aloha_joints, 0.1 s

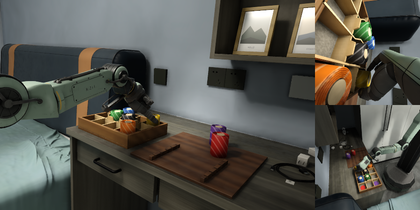R joints 15 19 83 1 -44 -62, 757 -206 72, 37 -64 -67, 87 50 1, 39, tips 19 16 149, 19 94 150, 8 54 77, -14 50 68. Torso joints 626. Camera -85 -465 311, 94 27 -21, 29 -96 6
[0.261, 0.330, 1.444, 0.011, -0.768, -1.077, 0.34, 0.019, 0.016, 0.149, 0.019, 0.094, 0.150, 0.008, 0.054, 0.077, -0.014, 0.050, 0.068, 0.626]

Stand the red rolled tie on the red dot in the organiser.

[0.265, 0.330, 1.470, 0.015, -0.794, -1.082, 0.36, 0.019, 0.014, 0.149, 0.019, 0.097, 0.150, 0.008, 0.054, 0.084, -0.014, 0.048, 0.076, 0.626]
